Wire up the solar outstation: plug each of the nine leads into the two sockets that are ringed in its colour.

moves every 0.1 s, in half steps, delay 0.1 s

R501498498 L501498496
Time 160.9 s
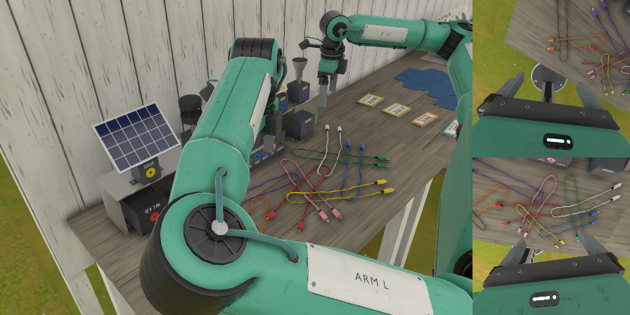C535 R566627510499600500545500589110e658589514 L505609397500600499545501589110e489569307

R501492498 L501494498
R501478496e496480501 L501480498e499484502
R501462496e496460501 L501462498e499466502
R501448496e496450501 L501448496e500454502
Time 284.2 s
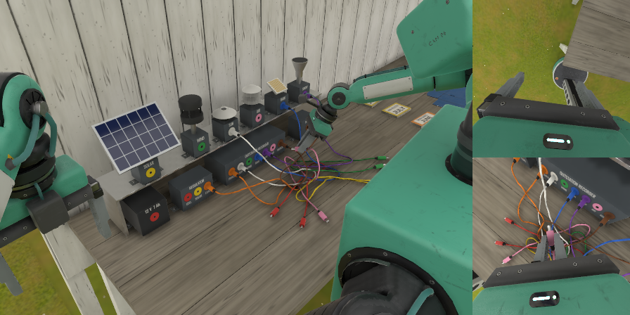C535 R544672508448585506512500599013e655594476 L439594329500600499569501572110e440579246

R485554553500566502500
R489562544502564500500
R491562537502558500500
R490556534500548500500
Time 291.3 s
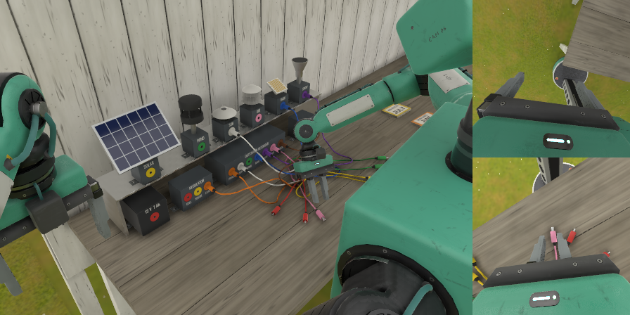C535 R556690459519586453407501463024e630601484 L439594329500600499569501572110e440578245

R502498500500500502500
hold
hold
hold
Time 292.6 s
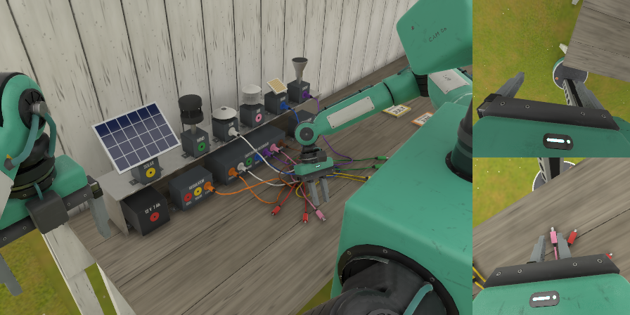C535 R556690459518587454407500463024e630602484 L439594329500600499569501572110e440578245

R499548494e474518503
R499548496500502500500e478520502
R501540498e482518501
R501526498
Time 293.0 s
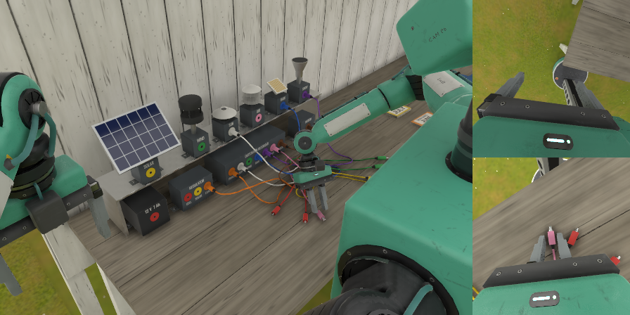C535 R556700458518586453407500464024e626605485 L439594329500600499569501572110e440578245

R501514498
hold
hold
R502502500500500500476
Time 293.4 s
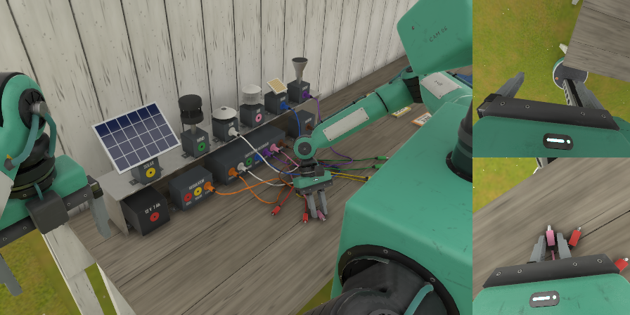C535 R556702458518587453407500464024e625606484 L439594329500600499569501572110e440578245

hold
hold
hold
hold
hold
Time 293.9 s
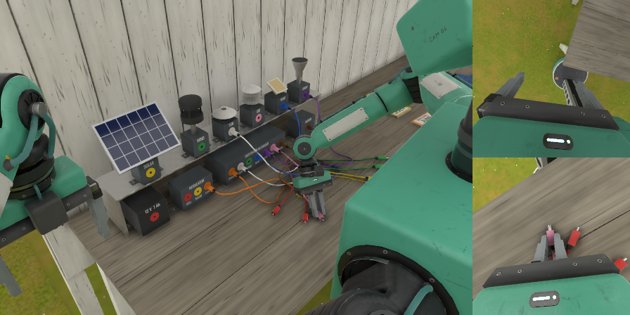C535 R555702458518587453407500464013e625606484 L439594329500600499569501572110e440578245

R502472501500504500500
R500442506500512500500
R492424510500530500500
R489422513500548498500
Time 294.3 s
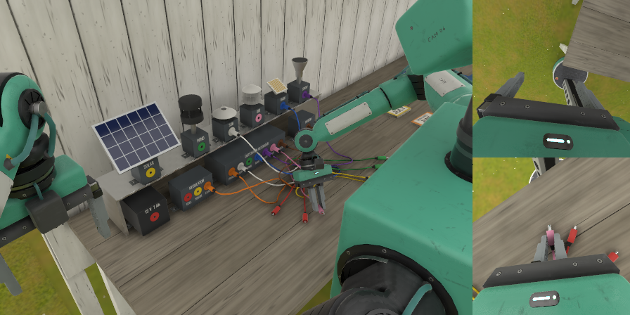C535 R555693459513587452403500474013e631602484 L439594329500600499569501572110e440578245

R486422518500560498500e557466490
R483426523500566500500e554472486
R478432528498570500500e554480484
R477440533498570500500e550480485
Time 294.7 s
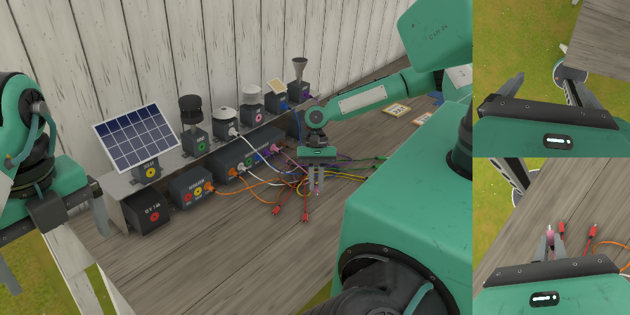C535 R551677464490586451402500521013e643597481 L439594329500600499569501572110e440577245

R475450541500570500500
R473458548500568500500
R472468553500568500500
R471474557500570502500
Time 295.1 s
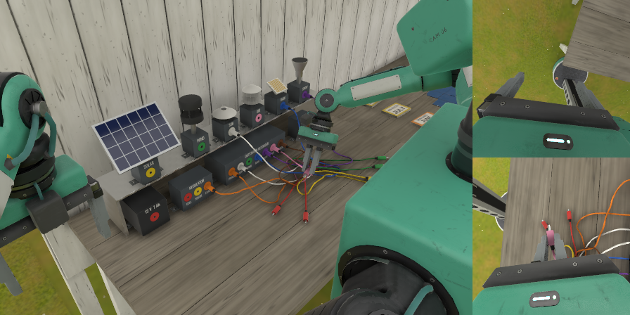C535 R545668474467586461425501566013e651594478 L439594329500600499569501572110e440578245

R472482559500570502500
R473488563500570502500e506494499
R473494563500570500500e496492499
R475496564500570500500e490488502
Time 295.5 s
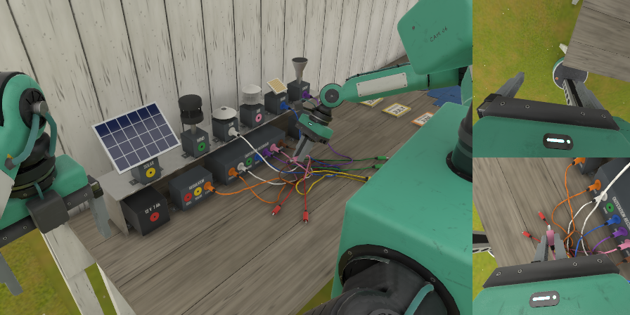C535 R539666488451586483467500595013e653593477 L439594329500600499569501572110e440578245

R475496564502570501500
R474496569502570501500
R475496570500572500500
R477496572500572500500
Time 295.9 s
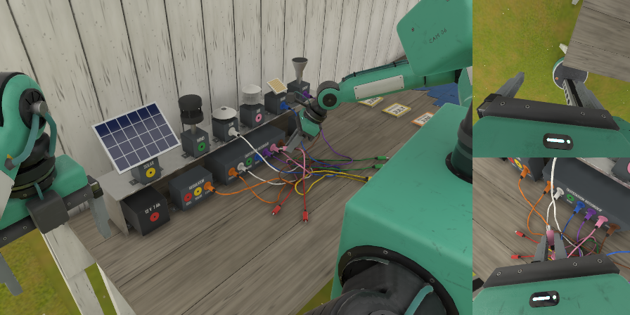C535 R533665504449585512524500597013e649592479 L439594329500600499569501572110e440578245

R477492570502568501500
R477490570502564501500
R478484566500558500500e440486517
R480480559500548500500e444486516 Le500496500
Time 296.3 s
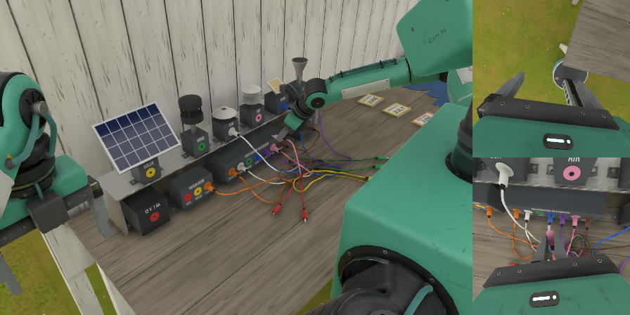C535 R528664517458585531560500580013e639590482 L439594329500600499569501572110e440579246

R479476549502536500500
R481480538500524500500
R486490524500512500500
R489494515
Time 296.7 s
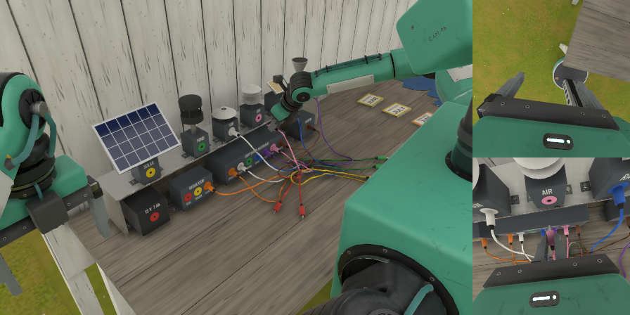C535 R524660526465585539574500567013e631589484 L439594329500600499569501572110e440578245

R494498508
R497498503
R498496500
hold
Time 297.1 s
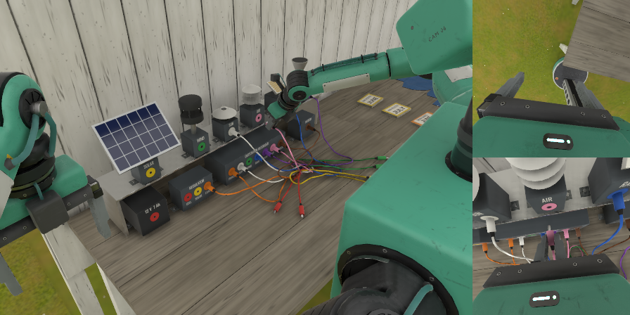C535 R523660527465585539574500567013e630589484 L439594329500600499569501572110e440578245

hold
hold
R496492516
R488486532502500501500
R483490531
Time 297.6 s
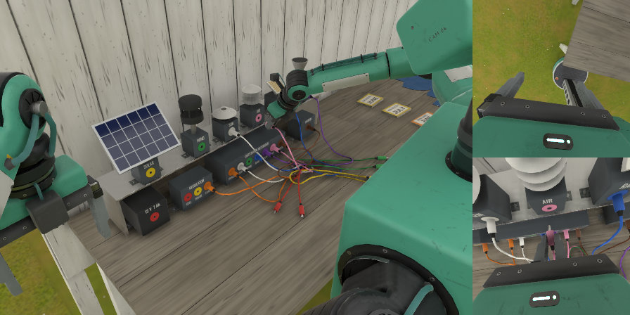C535 R522659530464585539574500567013e628589485 L439594329500600499569501572110e440578245

R483496521
R487498514
R490496511
R489498513503500503500e482500503
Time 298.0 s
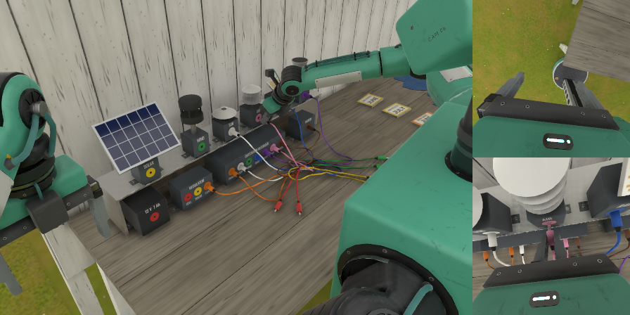C535 R518659534464584540574500567013e624589485 L439594329500600499569501572110e440578245

R486500518505500505500e480498501
R487498516497500497500 Le499500502
R489496513489500488500e458498505
R487500516500500498500e476506504
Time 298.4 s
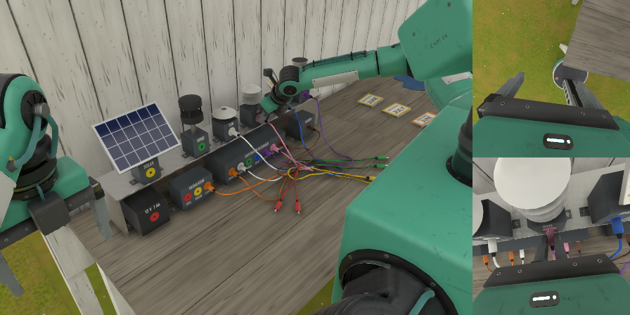C535 R517658537466586538574500567013e619588486 L439593329500600499569501572110e440577245

R487502516514500513500e506514500
R491500513509500510500e500504500
R492498510498500500500
R497498505502500501500
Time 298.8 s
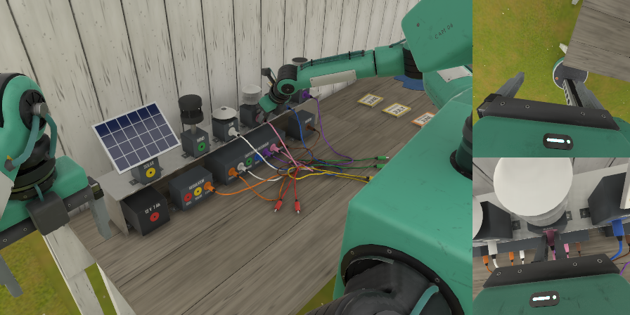C535 R516659537464585539574500567013e620588486 L439594328500600499569501572110e440578245

R503498497508500506500
R503498495
hold
R501498496503498503500
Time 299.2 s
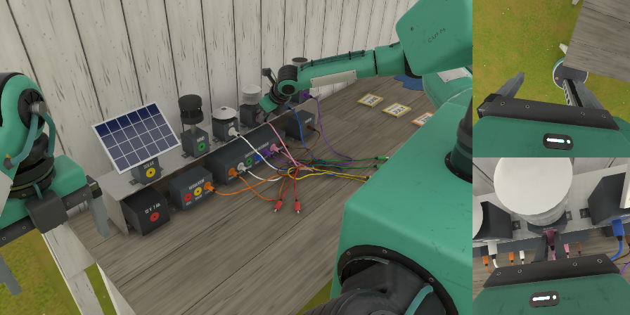C535 R516659537464584541574500567013e622588486 L438594329500600499569501572110e440578245

hold
hold
R503498495500500502511
hold
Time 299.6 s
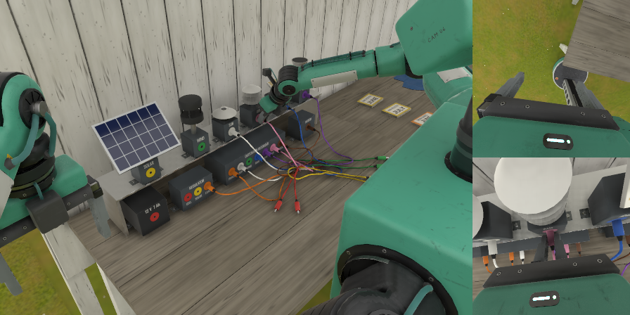C535 R516659537463583541574500567013e622589486 L439594329500600499569501572110e440578245

hold
R502496500
R503494497
R519480485502502500500
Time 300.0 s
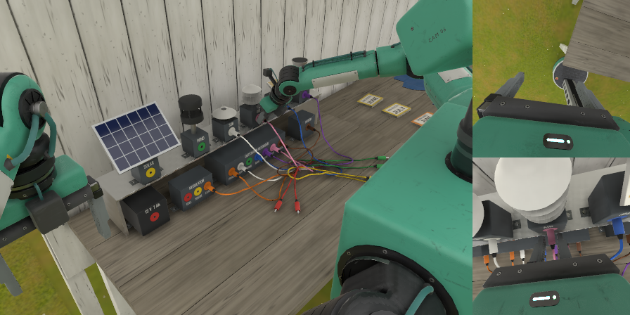C535 R516659537462583541574500567024e623589485 L439594329500600499569501572110e440578245

R541466473502508500500
R571470472500522500500
R597488475498538500500e563492486
R617500482498552500500
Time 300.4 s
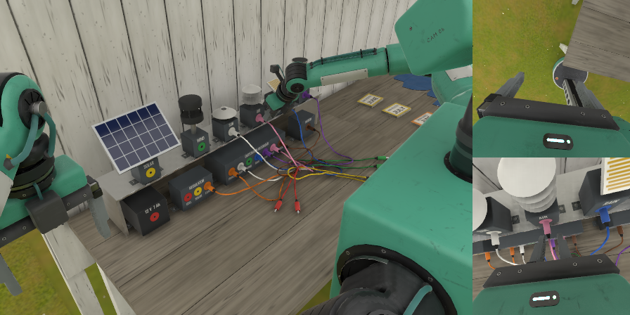C535 R527654532467583545581500559024e635587483 L439594329500600499569501572110e440578245

R629504488498562499500
R628504490498568499500
R623502487498570499500
R618500486498568499500e539500484
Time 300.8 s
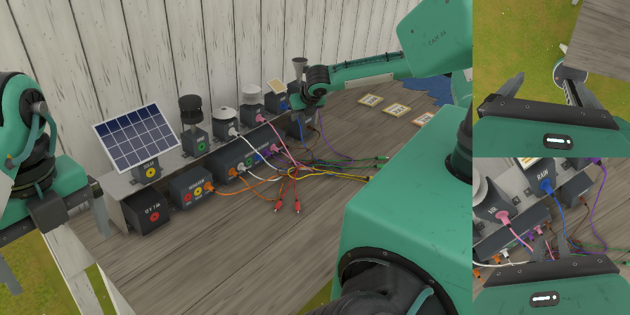C535 R553655529490584554598501517024e649589479 L439594329500600499569501572110e440578245

R614500487498568499500
R612500486498570499500
R611502484498570499500
R609506483498568499500
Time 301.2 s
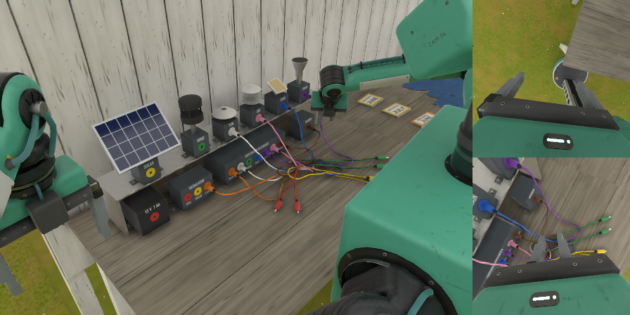C535 R577655526516585550595501468024e657590475 L439594329500600499569501572110e440579245

R609512483498570499500
R609518481498570500500e531508484
R606528479498568500500e532504479
R602546480500568500500
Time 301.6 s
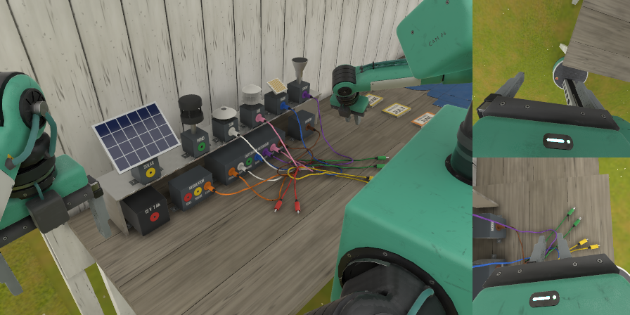C535 R599658523538586535567500426024e665592471 L439594329500600499569501572110e440578245

R590564481500566500500
R570582482498562500500
R550592485499556502500
R534586489500544502500
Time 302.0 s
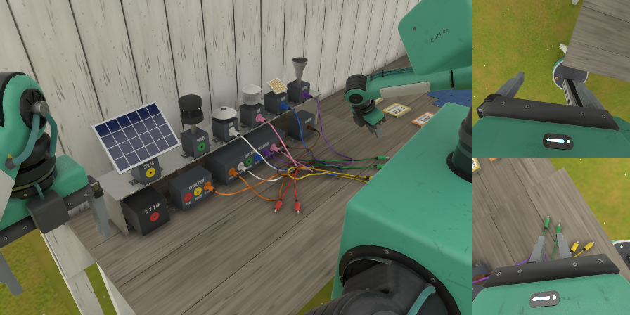C535 R617673519549586513526500404024e666595470 L439594329500600499569501572110e440578245

R527572491500534500500
R521556493500520500500
R514540497500510502500
R508520498
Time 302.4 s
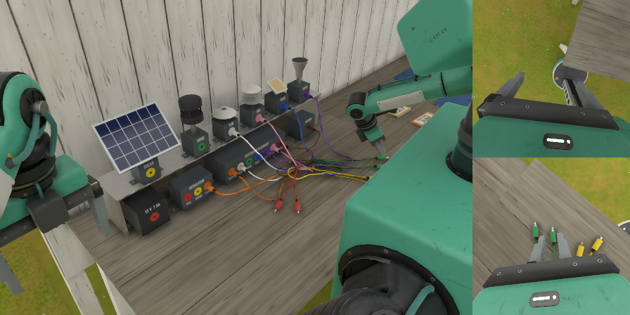C535 R622688518550586502505499400024e663597472 L439594329500600499569501572110e440578245

hold
hold
hold
hold
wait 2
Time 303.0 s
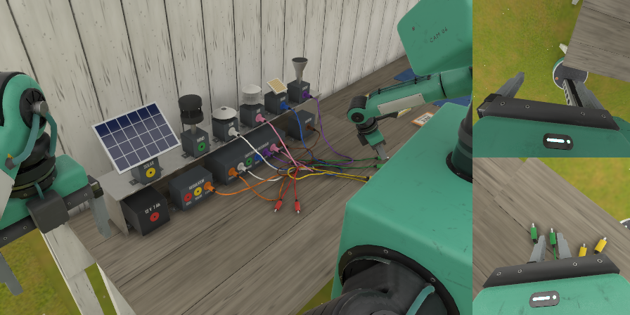C535 R622690518550587502504500400024e663597472 L439594329500600499569501572110e440578245

hold
R499522496e484498510
R499544496500502500500
R500550498
R501544498500502500500
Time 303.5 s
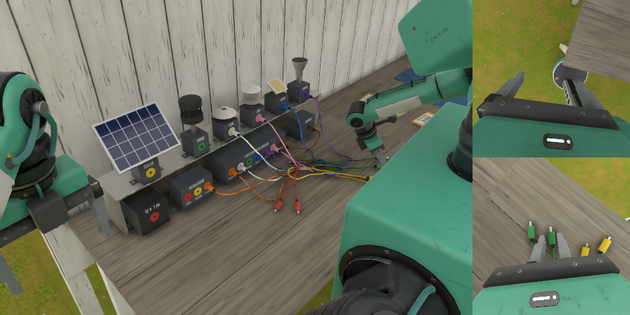C535 R622697518550587501503499400024e659598474 L439594329500600499569501572110e440578245

R501532496
R501518496
R501508498
hold
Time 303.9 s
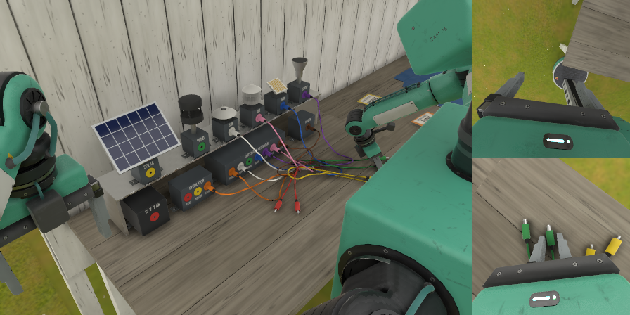C535 R622702518550587501502500400024e657599475 L439594329500600499569501572110e440578245

hold
R500502498500500500476
hold
hold
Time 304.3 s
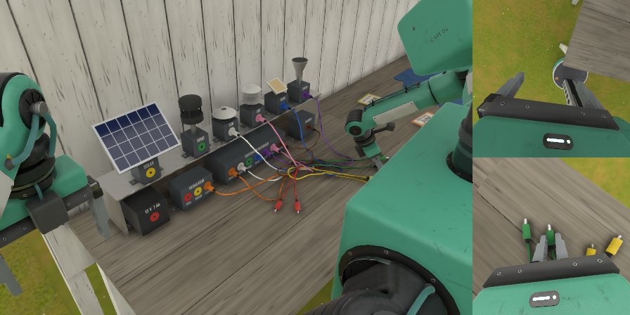C535 R622702518550586501502500400013e657599475 L439594329500600499569501572110e440578245

R501502498
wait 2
R497470497500496500500
R493436498500492500500
R485406498500480500500
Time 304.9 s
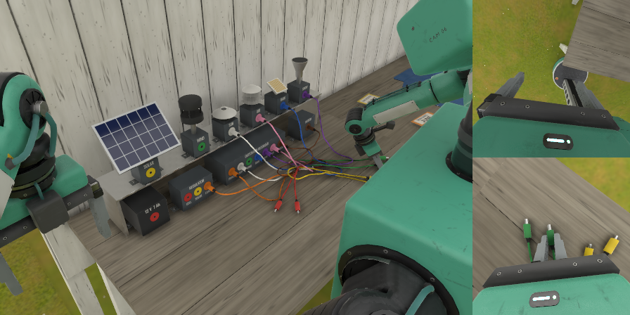C535 R621696518550587503505500400013e660598474 L439594329500600499569501572110e440578245

R472394497500468500500
R451388494500454498500
R428392492500444498500
R398414489501438498500e475480515 Le499500502
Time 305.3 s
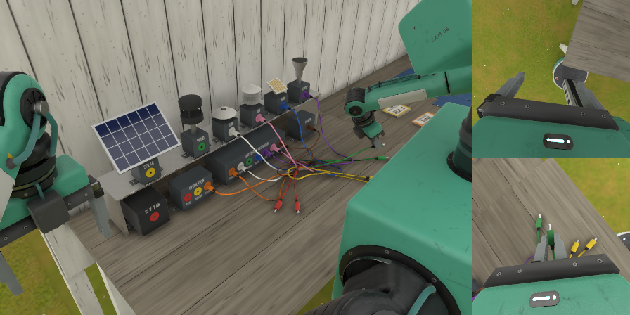C535 R611674517547586518536500407013e665595470 L439594329500600499569501572110e440578245

R379440486501434498500e450478529
R366464483501430498500
R365480479500428498500
R367492478500428500500
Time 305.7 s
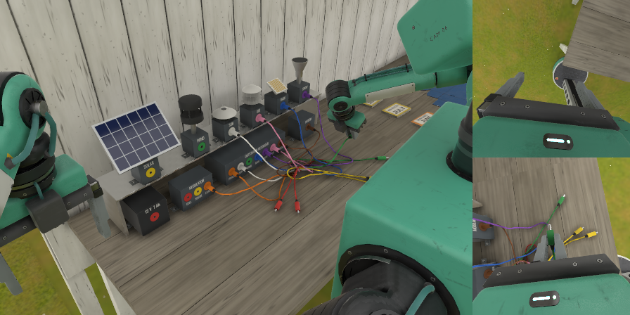C535 R584665514534585539576499435013e653591477 L439594329500600499569501572110e440578245

R369496480502430501500e431486528
R368498478502428501500
R366498476502428500500
R364500475500428500500
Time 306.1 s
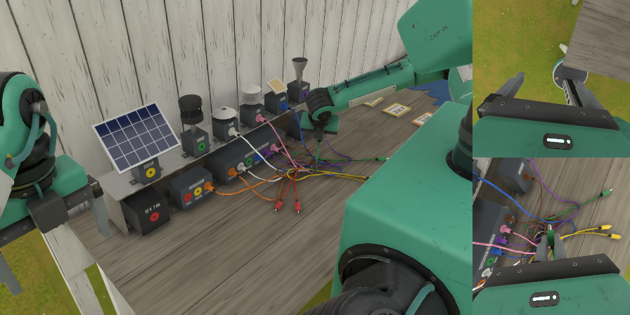C535 R556665509510585552598499482013e639589482 L439594329500600499569501572110e440578245

R361500473500430502500e424492517
R363506473500432502500e419490514
R367518472500432502500e422500512
R397556477500438502500e438524508
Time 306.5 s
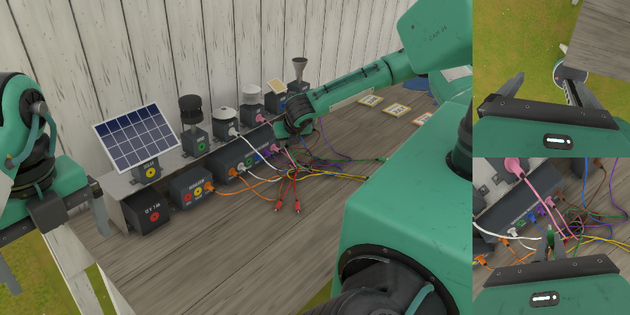C535 R526667504483584551595499532013e622588485 L439594329500600499569501572110e440578245

R432588484501446504500e460538506
R466598494501456504500e476542502
R486592502500464502500e488536501
R492574510500476502500e485536500
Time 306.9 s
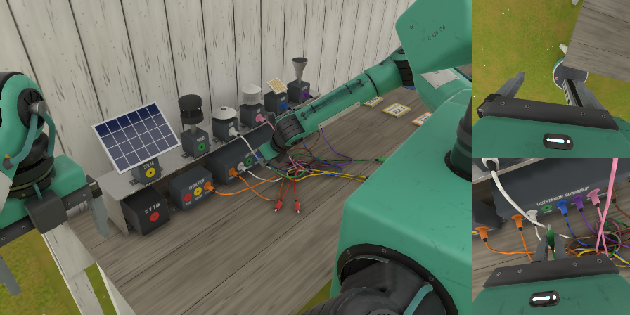C535 R516686502466584543578500562013e616596486 L439594329500600499569501572110e440578245

R488550518500486500500e484522500
R488524518500494500500e477512500
R491510513
R494498508
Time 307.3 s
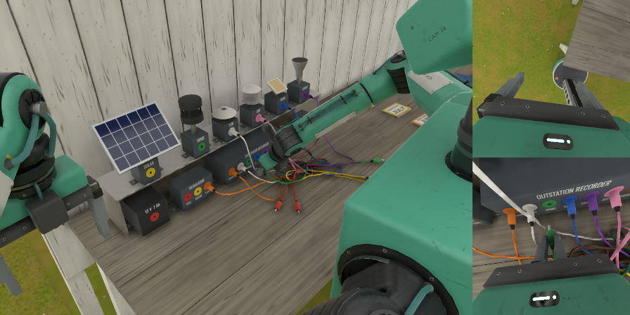C535 R513693505463583541574500567013e613599486 L438594329500600499569501572110e440578245

R499498502
R500498502
hold
hold
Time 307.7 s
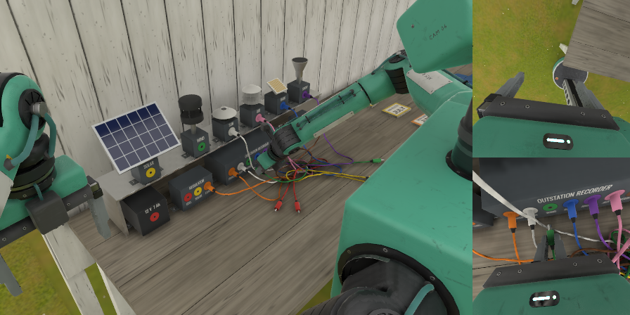C535 R512693506463583541574500567013e612599486 L439594329500600499569501572110e440578245

hold
hold
hold
R504500499
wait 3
R496492517498500500500
R488488534496500499500
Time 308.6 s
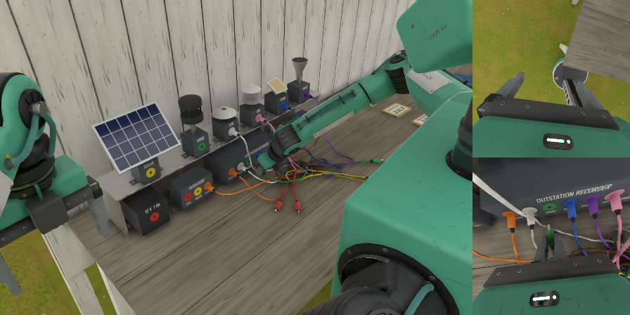C535 R513693506463583541574500567013e613599486 L439594329500600499569501572110e440578245

R484490535
R484496525
R487498516
R490498511
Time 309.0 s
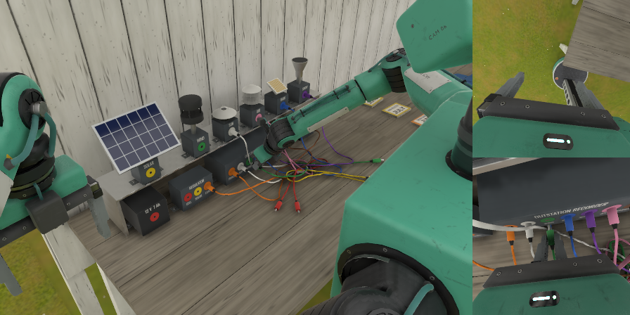C535 R509691513464584539574501567013e609598486 L439594329500600499569501572110e440578245

R489500513503500503500e484502500
R486500516505500503500e479502499
R488500518497500495500e473496499
R487498520489500490500e460484498
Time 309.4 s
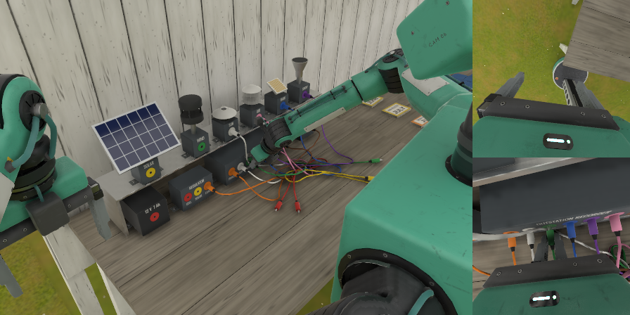C535 R507691515463584540574500567013e606597486 L439594328500600499569501572110e440578245

R487500520500500502500
R487502520514502513500
R488502519511502510500
R490502517500500500500
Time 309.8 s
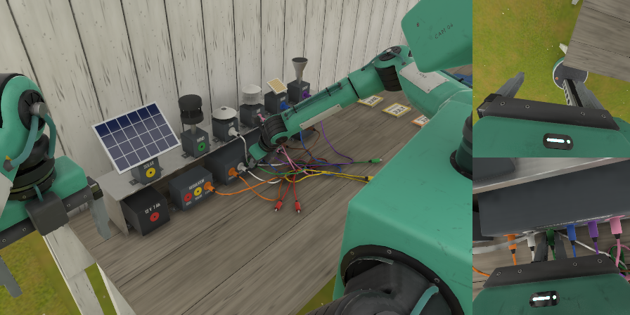C535 R507691515464585539574500567013e605597486 L439594328500600499569501572110e440577245

R495502512502500501500
R501502504508500508500e509502502
Le499506502
R500500502
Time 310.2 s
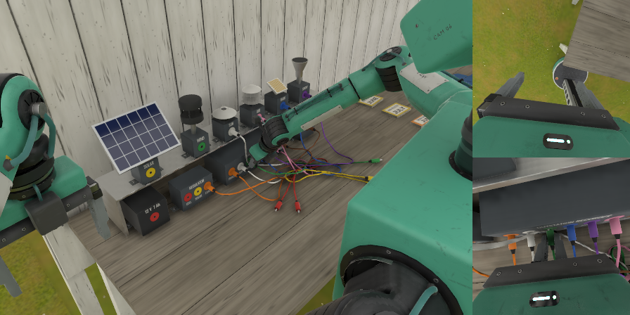C535 R506691515463584540574501568013e606596486 L438595329500600499569501572110e440579246

hold
hold
R500500502503502503510
R500500502503502503507
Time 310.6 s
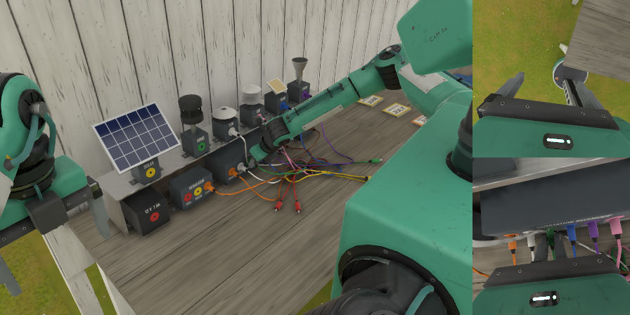C535 R506691515463584540574501568013e605595486 L439594329500600499569501572110e440578245

R500500502502500501500
hold
R504496499500500500500
R503496497495500495500
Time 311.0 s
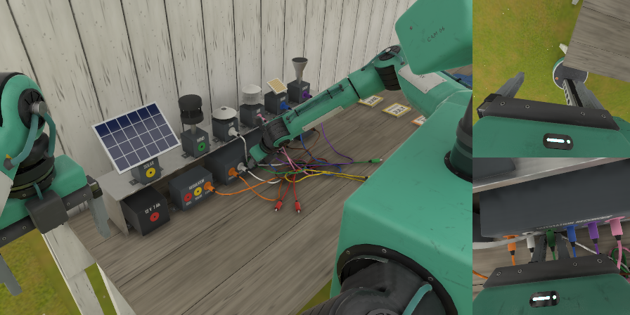C535 R506692516462583541574500568020e606596486 L439594329500600499569501572110e440578245

R503496495491500490500
R501496496492500492500
hold
hold
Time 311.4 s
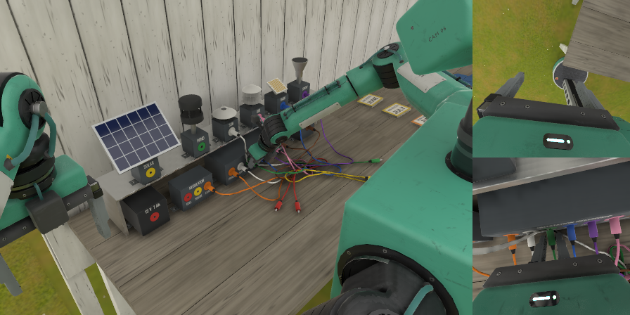C535 R506691515466587537574500567020e604594486 L438594329500600499569501572110e440578245

R502498500500500500480
hold
hold
hold
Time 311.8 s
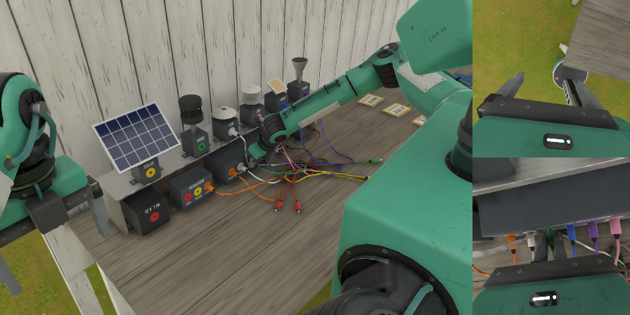C535 R507691515467587536574500567013e603594486 L439594329500600499569501572110e440578245

R502498500502500501500
R499498502505500505500
R496500507
R493498512495500497500
R487498516489502490500
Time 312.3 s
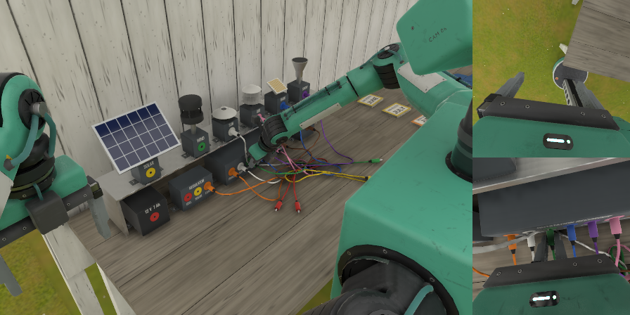C535 R507691515466586537574500568013e603594486 L439594329500600499569501572110e440578245

R485500520500502500500
R483502521516502513500
R485502522511500510500
R487500520500500500500
